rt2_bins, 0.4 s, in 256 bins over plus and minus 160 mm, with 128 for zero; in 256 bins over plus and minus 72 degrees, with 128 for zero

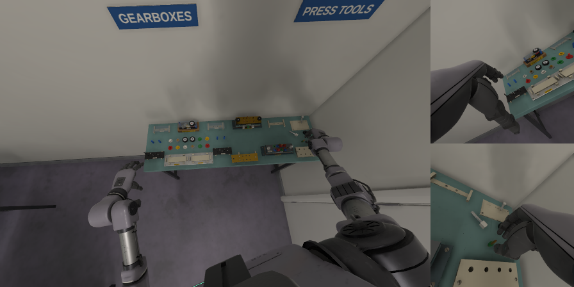R 355 -704 60, 3 -2 -100, 80 -60 3, 20, tips 14 29 124, 22 64 125, 5 64 126, -11 40 66, -27 37 59. L 436 276 231, 21 -9 -97, -94 24 -23, 96, tips 15 12 123, 26 -105 124, 5 -106 125, -16 -106 122, -40 -102 103. Base. Camera 212 -19 933, 34 -13 -93, -35 -94 0

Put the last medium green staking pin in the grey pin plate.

0 131 131 107 128 128 128 201 128 128 128 128 128 128 128 128 128 128 128 128 128 128 128 128 128 128 128 128 128 0 128 128 128 128 128 128 128 128 128 128 128 128 128 128 128 128 128 128
